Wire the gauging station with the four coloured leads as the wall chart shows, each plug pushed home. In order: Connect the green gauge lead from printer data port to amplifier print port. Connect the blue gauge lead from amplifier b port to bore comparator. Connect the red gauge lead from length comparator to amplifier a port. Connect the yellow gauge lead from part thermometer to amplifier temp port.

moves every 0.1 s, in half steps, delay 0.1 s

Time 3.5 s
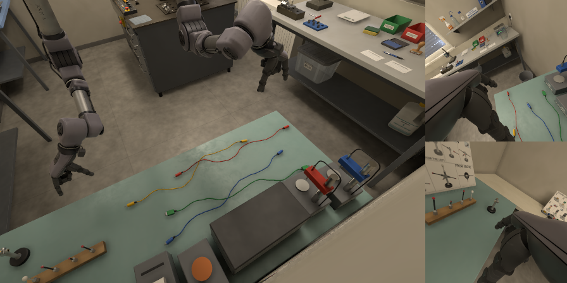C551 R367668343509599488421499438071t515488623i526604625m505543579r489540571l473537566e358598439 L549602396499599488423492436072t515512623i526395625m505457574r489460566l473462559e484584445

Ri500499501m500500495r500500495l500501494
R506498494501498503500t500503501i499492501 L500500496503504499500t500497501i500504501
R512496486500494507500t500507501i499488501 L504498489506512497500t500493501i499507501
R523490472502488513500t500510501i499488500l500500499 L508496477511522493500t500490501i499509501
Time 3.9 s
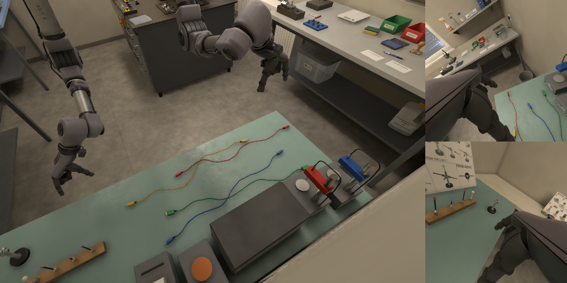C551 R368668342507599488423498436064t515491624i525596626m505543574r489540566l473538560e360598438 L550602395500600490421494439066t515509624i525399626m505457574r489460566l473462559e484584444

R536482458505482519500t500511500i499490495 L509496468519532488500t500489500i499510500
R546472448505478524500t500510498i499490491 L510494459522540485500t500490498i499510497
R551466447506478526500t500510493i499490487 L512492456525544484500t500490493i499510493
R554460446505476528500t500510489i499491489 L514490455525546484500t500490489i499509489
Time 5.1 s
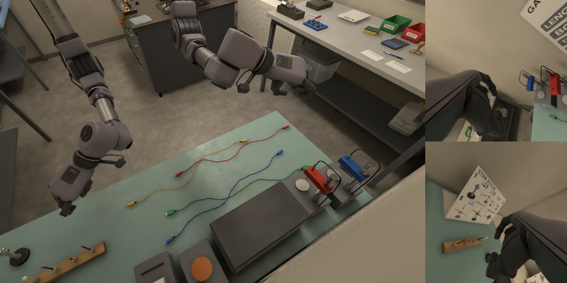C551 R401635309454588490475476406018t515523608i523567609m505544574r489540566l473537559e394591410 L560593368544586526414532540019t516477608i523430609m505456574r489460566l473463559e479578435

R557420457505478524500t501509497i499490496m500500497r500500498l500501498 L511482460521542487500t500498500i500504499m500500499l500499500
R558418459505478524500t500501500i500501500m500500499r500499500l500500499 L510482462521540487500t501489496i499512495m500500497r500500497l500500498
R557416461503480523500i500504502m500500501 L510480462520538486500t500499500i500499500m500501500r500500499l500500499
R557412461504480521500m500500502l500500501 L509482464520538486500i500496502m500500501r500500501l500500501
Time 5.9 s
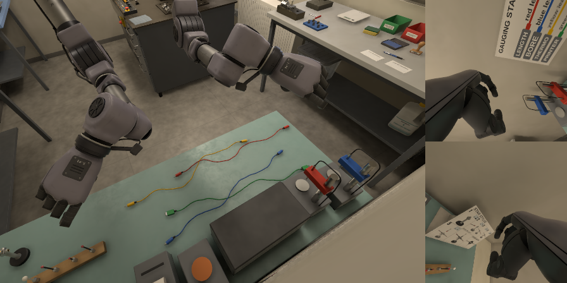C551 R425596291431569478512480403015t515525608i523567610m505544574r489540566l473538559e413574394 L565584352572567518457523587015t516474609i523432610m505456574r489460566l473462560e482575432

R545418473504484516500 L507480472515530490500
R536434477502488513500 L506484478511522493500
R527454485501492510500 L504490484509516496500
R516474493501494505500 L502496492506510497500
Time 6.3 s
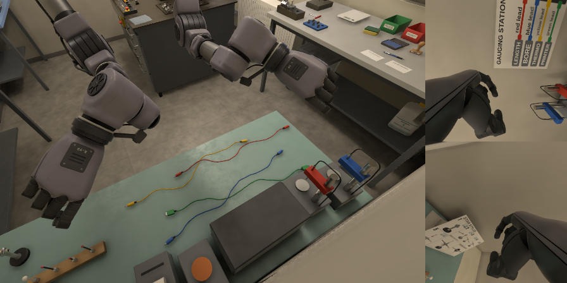C551 R433581286427562472523485404015t515525608i523567610m505544574r489540566l473538559e419566389 L566581346578561510475516596016t516475608i523432610m505456574r489460566l473462560e484573431

hold
hold
L500500500
hold
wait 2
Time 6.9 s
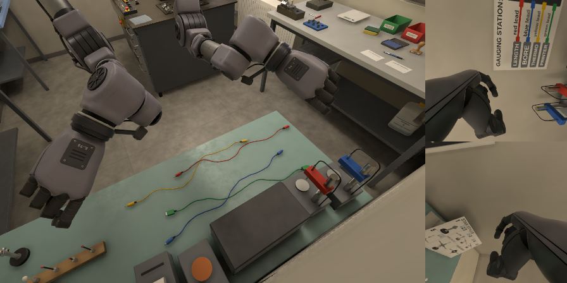C551 R434580286427562472524485404015t515525608i523567610m505544574r489540566l473538559e420565389 L567580346579561510476516596016t516475608i523432610m505456574r489460566l473462560e484573431

B497504500
B491513500
B482525501
B475535501
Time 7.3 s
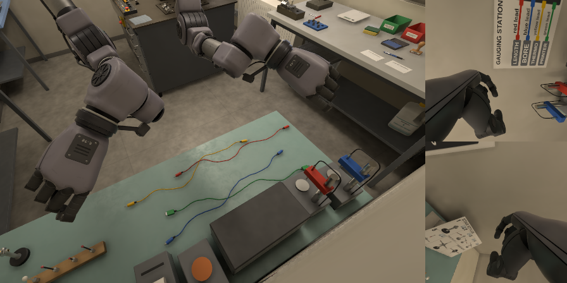C551 R437580291427562472524485404015t515525608i523567610m505544574r489540566l473538559e422566395 L569580352579561510475516596016t516475608i523432610m505456574r489460566l473462560e487573437

B469544501
B467547501
B468546501
B471541501
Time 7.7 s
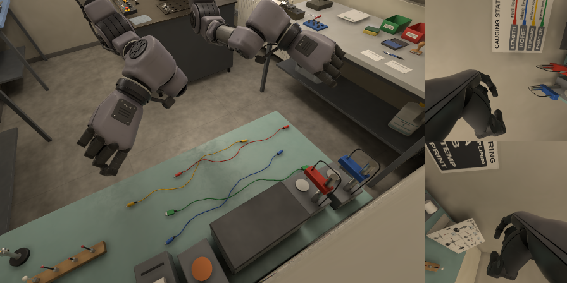C551 R448581314427562471524485404015t515525608i523567610m505544574r489540566l473538559e433566416 L581581374579561511475516596016t516475608i523432610m505456574r489460566l473462560e498573458

B476534500
B483523500
B493511500
hold
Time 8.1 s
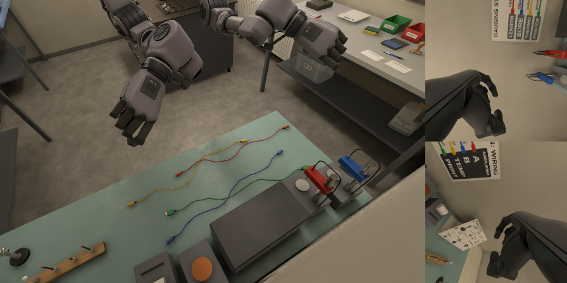C551 R454581326427562471525485404015t515525608i523567610m505544574r489540566l473538559e439566429 L587581387579561510475516596016t516475608i523432610m505456574r489460566l473462560e504573471

hold
hold
hold
hold
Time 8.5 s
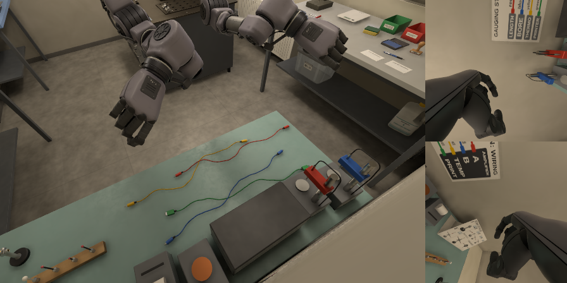C551 R454580325427562471525485404015t515525608i523567610m505544574r489540566l473538559e439566428 L586580386579561510475516596016t516475608i523432610m505456574r489460566l473462560e503573470

hold
R500504500 L500504500
R500512500e500512500 L500512500e500512500
R500524500e500526500 L500524500e500526500
R500534500e500536500 L500534500e500536500
R500540500e500540500 L500540500e500540500
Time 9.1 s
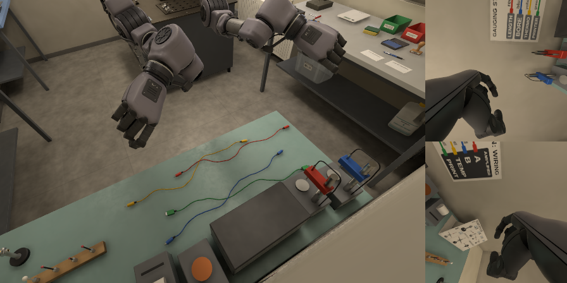C551 R454585325427562471525485404015t515525608i523567610m505544574r489540566l473538559e439570428 L586584386579561511475516596016t516475608i523432610m505456574r489460566l473462560e504578470

R500548500e499542502 L500548500e499542502
R500552500e497544501 L500552500e501544503
R500548500e500542500 L500548500e499544502
R500544500e500544500 L500544500e500544500
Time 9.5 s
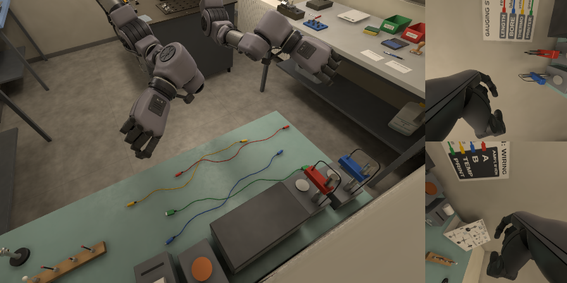C551 R454596325427562471524485404015t515525608i523567610m505544574r489540566l473538559e439580428 L586596386579561511475516596016t516475608i523432610m505456574r489460566l473462560e504588470

R500540500e500542500 L500540500e500542500
R500540500e500542500 L500540500e500542500
R500542500e500542500 L500542500e500542500
R500540500e500542500 L500540500e500540500
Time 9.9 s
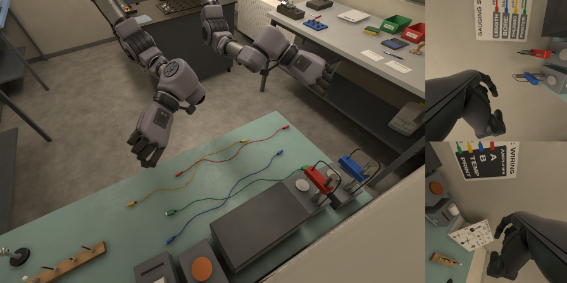C551 R454604325427562471524485404015t515525608i523567610m505544574r489540566l473538559e439589428 L586604386579561511475516596016t516475608i523432610m505456574r489460566l473462560e504597471

R500542500e500542500 L500542500e500542500
R500540500e500542500 L500540500e500542500
R500540500e500542500 L500540500e500542500
R500540500e500542500 L500540500e500540500
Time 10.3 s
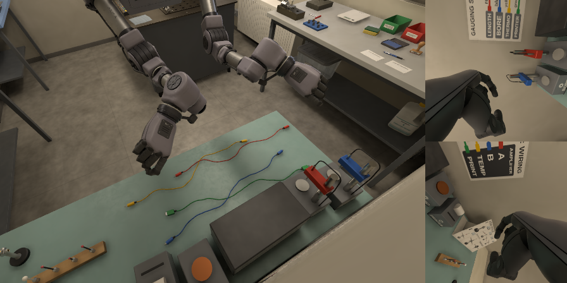C551 R454613325427562471525485404015t515525608i523567610m505544574r489540566l473538559e439598428 L586613386579561511475516596016t516475608i523432610m505456574r489460566l473462560e504606470

R500542500e500542500 L500542500e500542500
R500542500e500542500 L500540500e500542500
R500544500e500542500 L500542500e500542500
R500542500e500542500 L500542500e500542500
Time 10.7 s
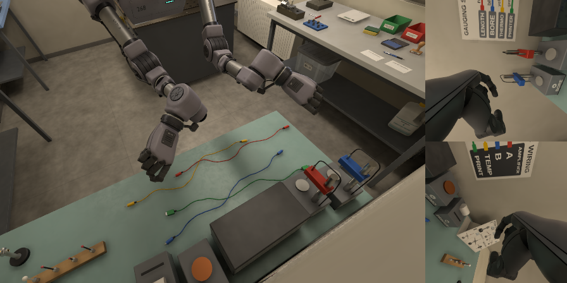C551 R454623325427562471525485404015t515525608i523567610m505544574r489540566l473538559e439607428 L586622386579561511475516596016t516475608i523432610m505456574r489460566l473462560e504615470

R500540500e500542500 L500542500e500542500
R500542500e500544500 L500542500e500544500
R500538500e500542500 L500538500e500542500
R500532500e502540501 L500532500e499540497
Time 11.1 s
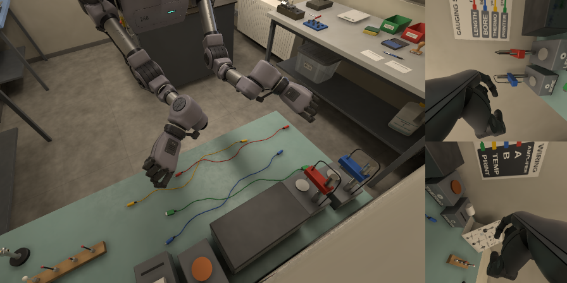C551 R454632325427562471525485404015t515525608i523567610m505544574r489540566l473538559e439617428 L586632386579561511475516596016t516475608i523432610m505456574r489460566l473462560e504624470

R500520500e503530499 L500522500e499530497
R500508500
hold
hold
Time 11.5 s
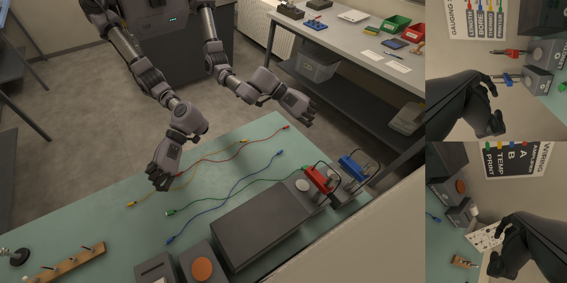C551 R454635325427562471524484404015t515525608i523567610m505544574r489540566l473538559e439620428 L586635386579561510475516596016t516475608i523432610m505456574r489460566l473462560e504628470

R500504500
hold
L500502500
R500504500 L500506500
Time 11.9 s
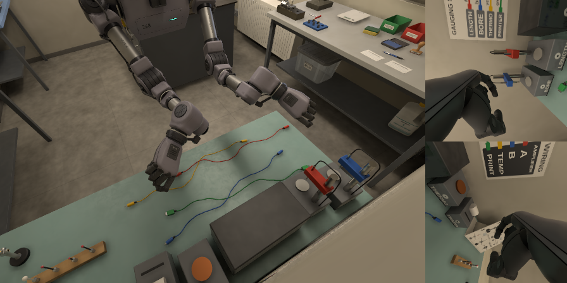C551 R454635325427562471525485404015t515525608i523567610m505544574r489540566l473538559e439620428 L586635386579561510475516596016t516475608i523432610m505456574r489460566l473462560e503628470

R500512500e500512500 L500512500e500512500
R500522500e500524500 L500522500e500524500
R500532500e500534500 L500532500e500534500
R500540500e500540500 L500540500e500538500
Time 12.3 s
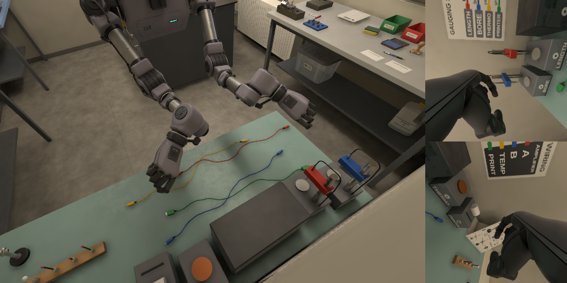C551 R454639325427562471525485404015t515525608i523567610m505544574r489540566l473538559e439625428 L586639386579561511475516596016t516475608i523432610m505456574r489460566l473462560e504633470

R500550500e499544502 L500550500e499544502
R500554500e497546501 L500554500e501546503
R500548500e500544500 L500548500e499544502
R500546500e499544502 L500546500e499544502
